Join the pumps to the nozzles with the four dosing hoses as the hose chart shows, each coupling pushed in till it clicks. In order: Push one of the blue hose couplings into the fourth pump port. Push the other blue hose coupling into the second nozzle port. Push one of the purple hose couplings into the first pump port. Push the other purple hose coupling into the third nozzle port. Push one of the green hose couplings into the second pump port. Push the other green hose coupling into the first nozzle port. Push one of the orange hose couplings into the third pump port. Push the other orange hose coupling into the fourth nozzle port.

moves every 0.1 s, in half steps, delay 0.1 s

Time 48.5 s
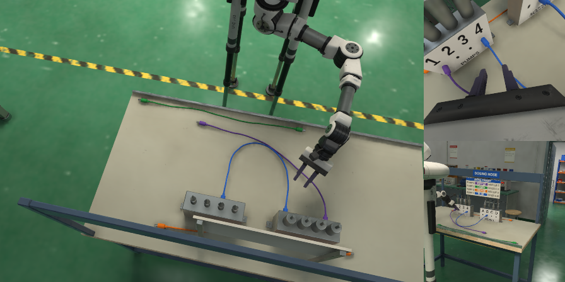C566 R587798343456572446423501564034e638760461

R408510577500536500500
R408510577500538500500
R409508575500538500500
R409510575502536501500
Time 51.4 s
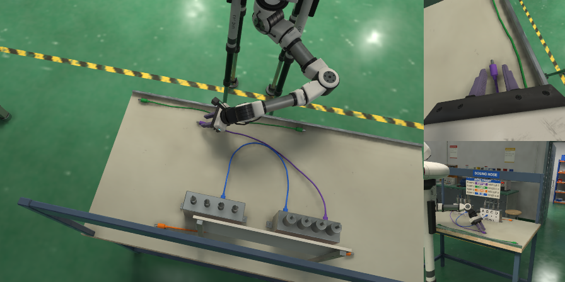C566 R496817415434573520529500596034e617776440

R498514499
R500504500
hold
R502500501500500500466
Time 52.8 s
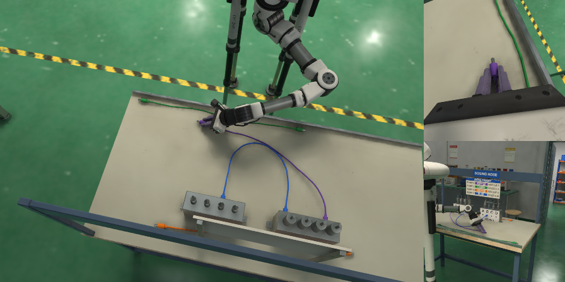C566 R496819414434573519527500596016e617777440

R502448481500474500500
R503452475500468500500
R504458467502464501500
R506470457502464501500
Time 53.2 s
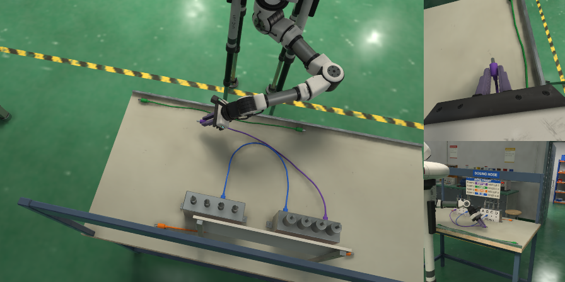C566 R497808409432573505507500600016e619768441

R508480449500464500500
R507490442500464500500
R508494438500464500500
R509498436500464500500
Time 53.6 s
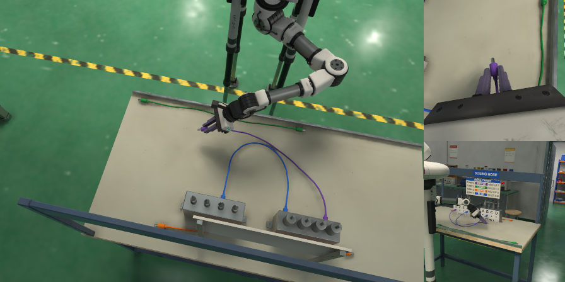C566 R498804397433573486480500598016e620760441

R512498435500462500500
R512498435500462500500e486466492
R511498437500464500500e484470491
R513498438500464500500
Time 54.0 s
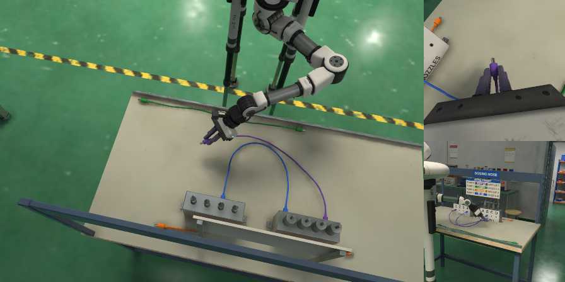C566 R501804383439573468453500589016e618753440

R514498436500464500500
R514496436500464500500
R513498438500464500500
R513498438500462500500
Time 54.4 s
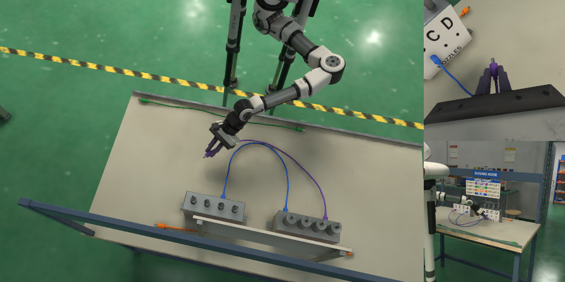C566 R504803370450572453432500573016e614750437

R515500437501462498500
R513500438501464498500
R512502440500464500500
R509508441500462500500e456502476
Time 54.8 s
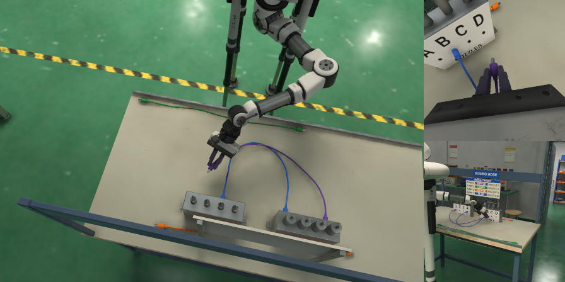C566 R506802356464573441414500552016e607750433

R504512443500464500500e452500476
R500516447500466500500
R497520453500470500500
R496518461500480500500
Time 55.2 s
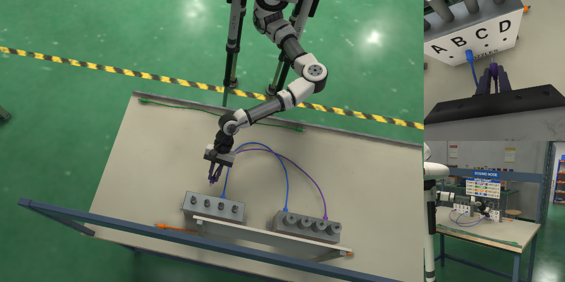C566 R507805344481572434404500527016e597751428

R496516470501488498500
R498508484
R498502495
hold
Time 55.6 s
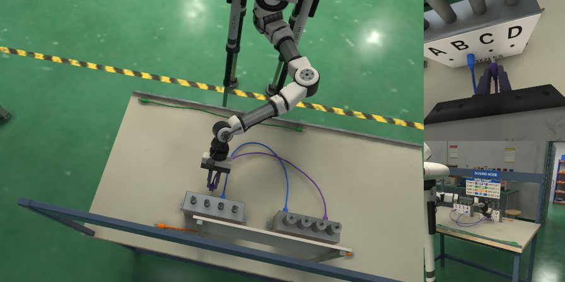C566 R506808338487573433402500520016e590753425

hold
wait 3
R497500488
R495502476
R495502476
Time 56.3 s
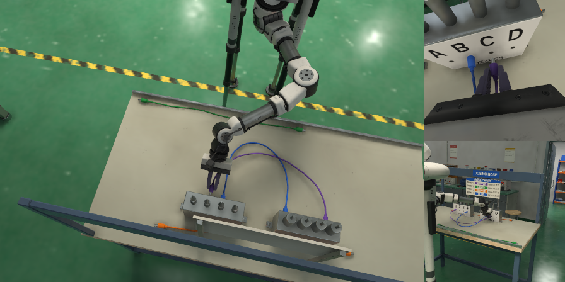C566 R506808337486573433402500520016e589754425

R496502480
R497500483
R496500485
hold
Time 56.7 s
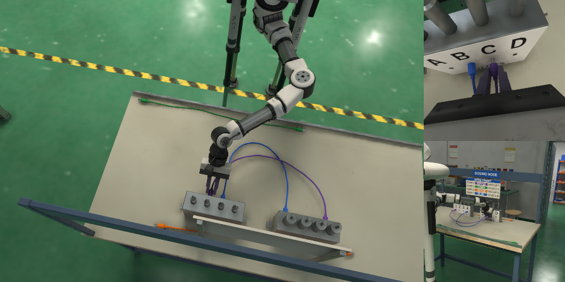C566 R505808333486573433402500520016e586755424

hold
hold
R497502488
R496502480
R496502480
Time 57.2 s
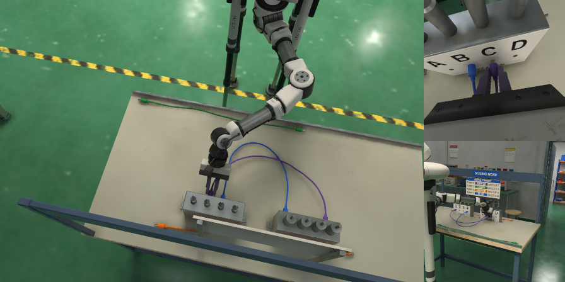C566 R505808332486573433402500520016e585755423

R495502476
hold
hold
R500500496
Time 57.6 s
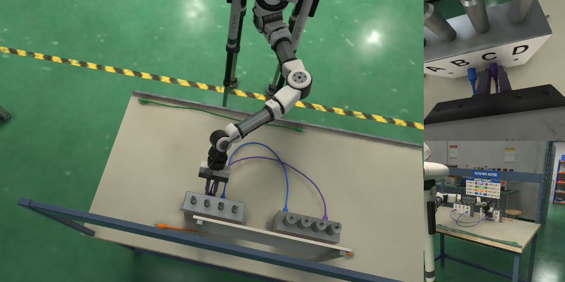C566 R505808330487574434402500520016e583755423

R501500503
hold
R501500503
hold
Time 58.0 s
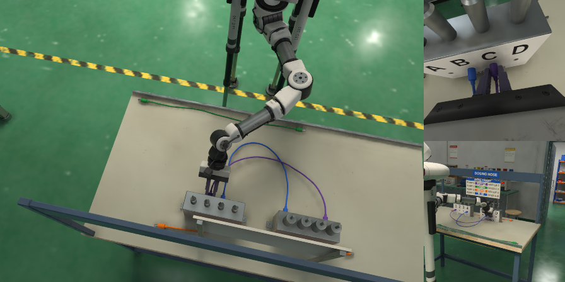C566 R505808330486573433402500520016e584755423

hold
R502500501500500500517
R501500498
hold
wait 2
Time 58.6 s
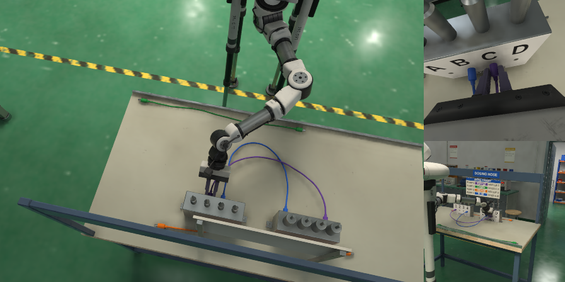C566 R505808330486572433402500520025e584756423

hold
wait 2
R502486514500498500500
R508468530500496500500
R514452546500486500500
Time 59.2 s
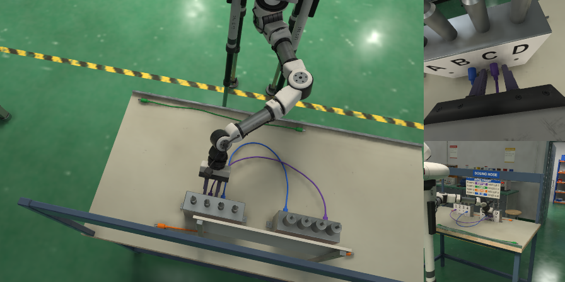C566 R505807331487572432402500520033e585755423

R523450556502474501500
R538462561502466501500
R554480561503464499500e525466513
R568498559503462499500e530472516
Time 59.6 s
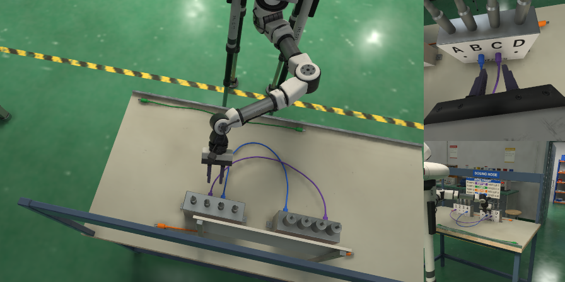C566 R510797342497572431400499503033e590747426

R576506560503460499500
R580512560501460498500
R580512560501460498500
R581512563502460501500
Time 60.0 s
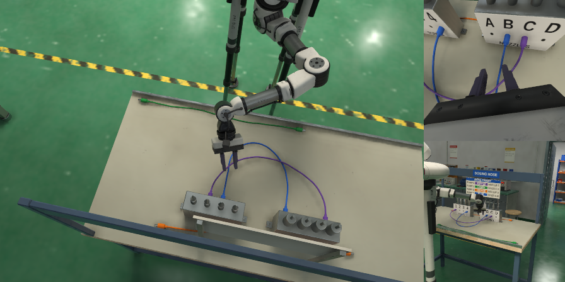C566 R526798355517573433403500475033e598743429

R581512563502460501500
R580512562503462499500
R580514562503462499500
R580514562503460499500
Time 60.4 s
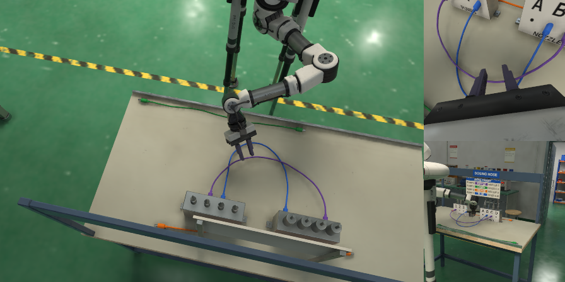C566 R543800369535573441414499449033e606742434

R579512564503460499500
R579512564503460499500e530478527
R579512564502460501500e528466530
R578512566502460501500e532478532
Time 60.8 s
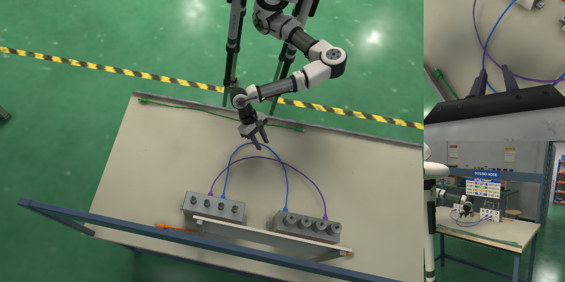C566 R560802383550573453432500427033e613741439

R578514566503460499500e536492532
R578512566503460499500e529470537
R576512565502462501500e528470539
R571510562502464501500e533488539
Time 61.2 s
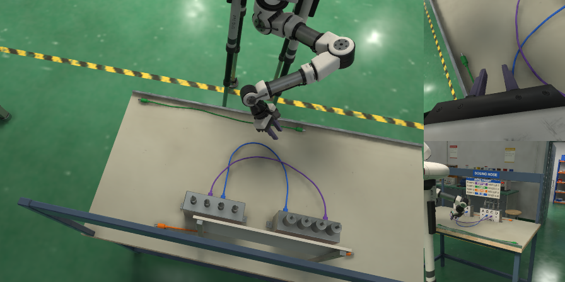C566 R577805397561573470456500410033e621735446

R561510554502466501500
R547506541501474498500
R532504527501484498500
R516502514500492500500
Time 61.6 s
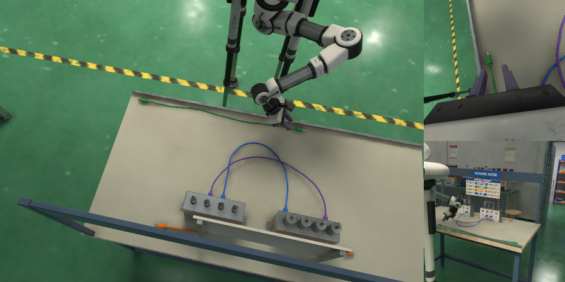C566 R590807408566574485478500402033e627734454

hold
hold
R500500500
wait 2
R512510497
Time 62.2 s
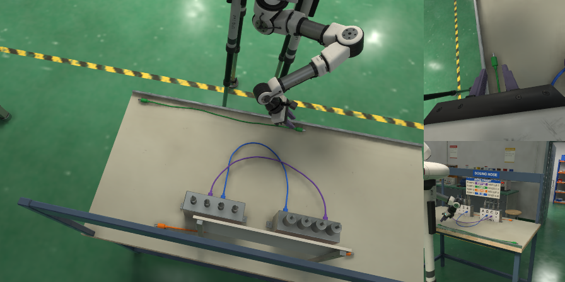C566 R592807410567574487482499402033e629734455

R525520494
R535530491502502501500
R537536490
R529538493500502500500
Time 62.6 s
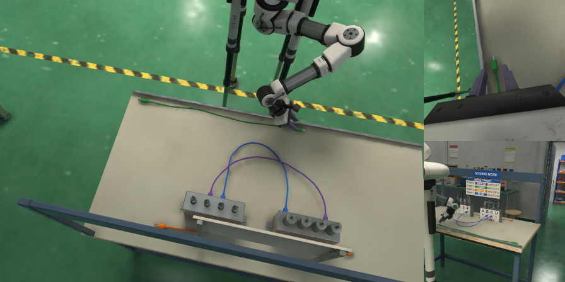C566 R597811409566574487481500402033e631735457

R514534498
R504528500
R502522501
R500512500
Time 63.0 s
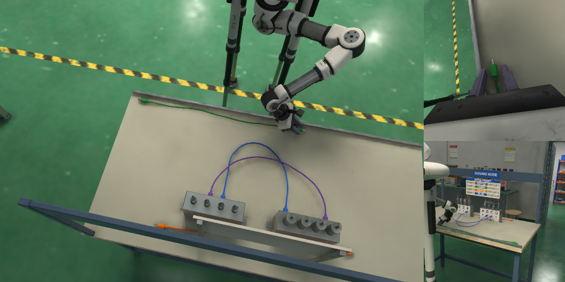C566 R601818408566574487480500402033e633739458

hold
hold
R500504500500500500466
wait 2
R500504500499500502500
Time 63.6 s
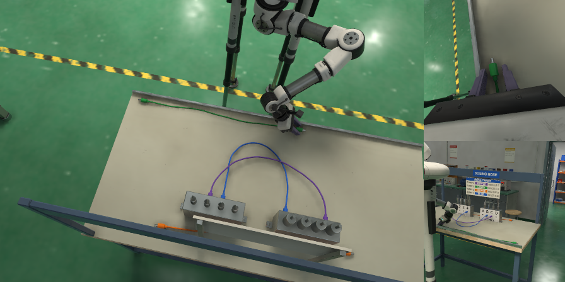C566 R601819408567573487480500402033e632740457

hold
hold
hold
hold
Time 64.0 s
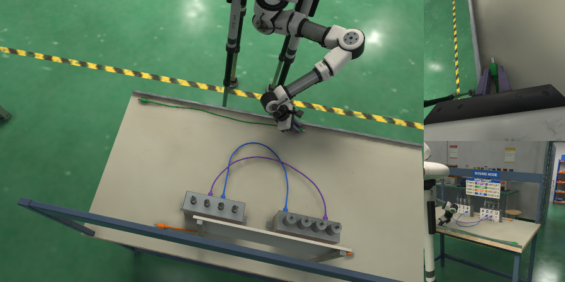C566 R601819409567574487481501402016e632740458

hold
hold
R502484490500504500500
R502464481500510500500
R503446475498520499500
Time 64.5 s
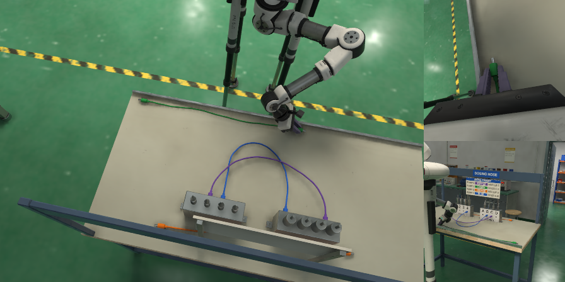C566 R601817407566574486478500402016e632739458

R502440470497528501500
R503448460499534502500
R504460447500536500500e517492530
R505474434498538499500e521522521
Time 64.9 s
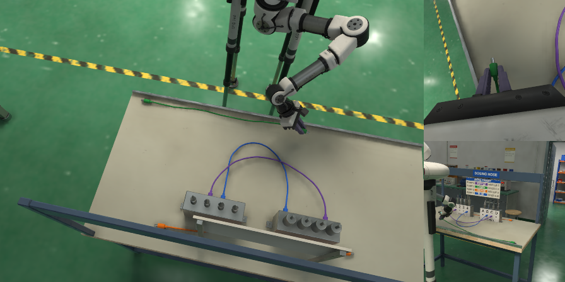C566 R602806400561574472458500409016e634731464

R505488425498538499500
R505494421498538499500
R505496421498538499500
R505498421497538501500
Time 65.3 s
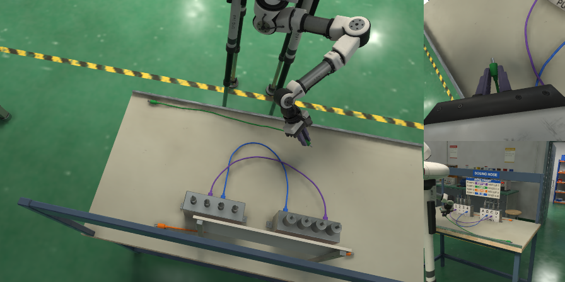C566 R603803384551574456434501424016e637734467

R505500421497538501500
R503500420497538501500
R503500420498538499500
R502500422500538500500
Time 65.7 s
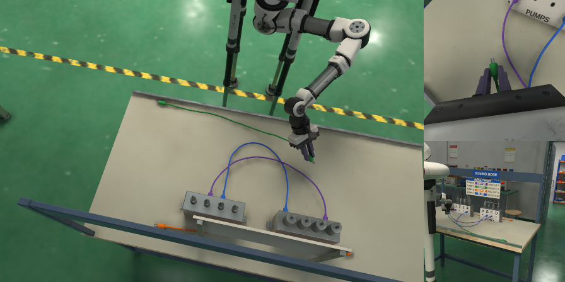C566 R604803366537573443416500445016e638737467

R502500422499538502500
R502498422497538501500
R503500425497538501500e494514484
R501500424497538501500
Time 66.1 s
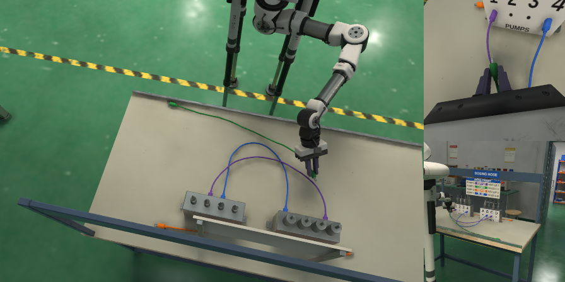C566 R605802350520574435404500471016e637741464

R501500424497538501500
R499506425500538500500
R495510428500538500500
R489516432497536501500
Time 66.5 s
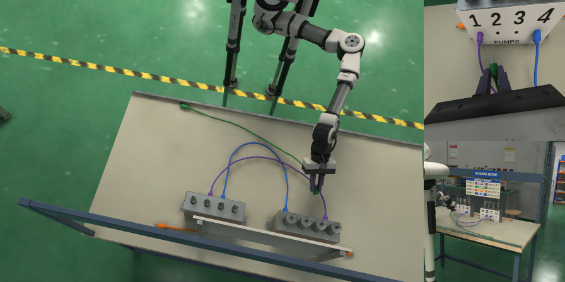C566 R605803333501574432400500499016e634746458

R487522441497530501500
R486522452500520500500
R490518465500512500500
R495510482
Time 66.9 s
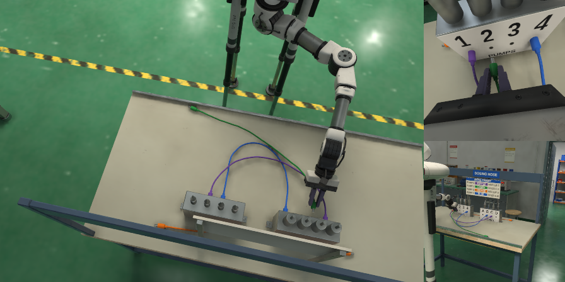C566 R602807321487573433402500519016e629756449

R498504495
hold
hold
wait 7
R498500486503500499500
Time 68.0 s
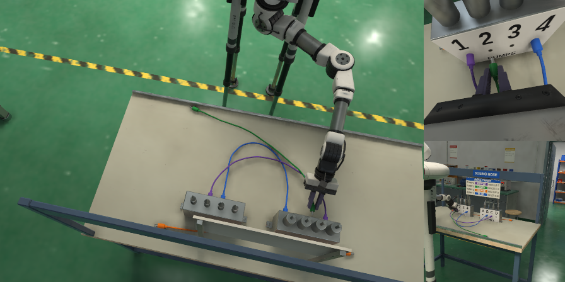C566 R602808320486573433402500520016e627758447

R496502474505502498500
R494504473
R496502480
R497500483
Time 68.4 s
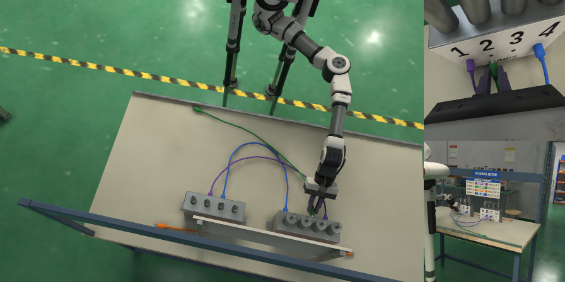C566 R601808316486575435402500521016e622759443

R498500484
hold
hold
hold
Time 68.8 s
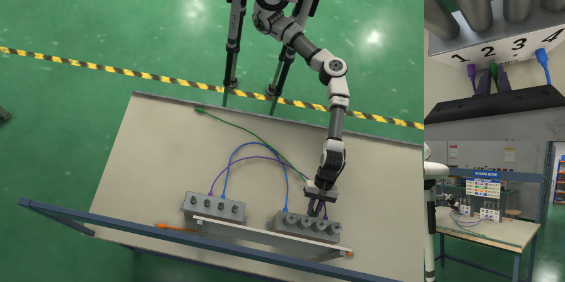C566 R601808314486575436402500521016e620760441

R497502488
R496502480
R496502480
R495502478498498499500
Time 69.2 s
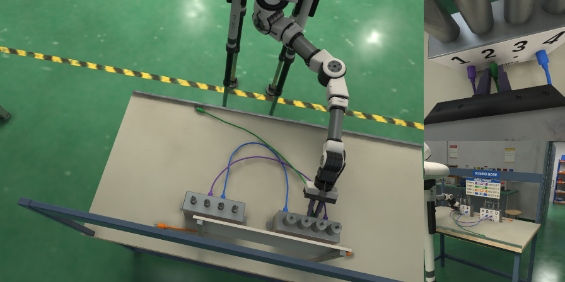C566 R600808313486576436402500521016e618760439

R495502478
R497502488
R500500496
R501500503
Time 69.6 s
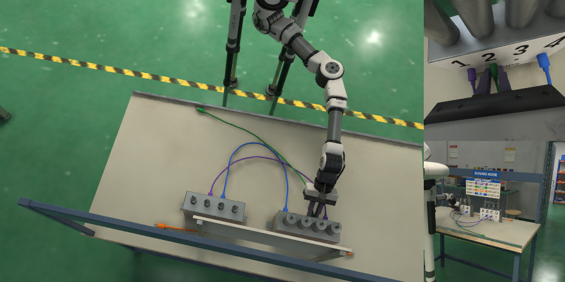C566 R600808311487576437402500520016e616760438

hold
R501500503
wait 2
R500500500500500500518
R498500499
